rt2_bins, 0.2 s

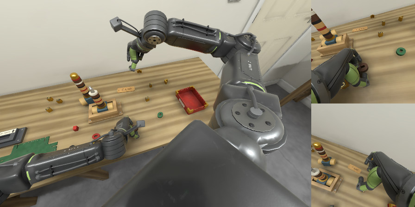R 483 -255 235, 16 35 -92, 91 -42 -1, 29, tips 16 17 107, 16 78 108, 6 43 74, -10 40 66, -21 39 60. L 328 -136 8, -8 -38 -92, -98 20 0, 26, tips 16 -18 106, 16 -75 107, 6 -44 75, -10 -40 67, -21 -39 60. Base. Head -41 53. Camera 78 -51 547, 45 -39 -80, -66 -75 0

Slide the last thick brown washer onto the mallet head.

0 128 128 128 128 128 128 179 128 128 128 128 128 128 128 128 128 128 128 128 128 128 128 128 128 125 128 128 128 185 128 128 128 128 128 128 128 128 128 128 128 128 128 128 128 128 128 128 128 128
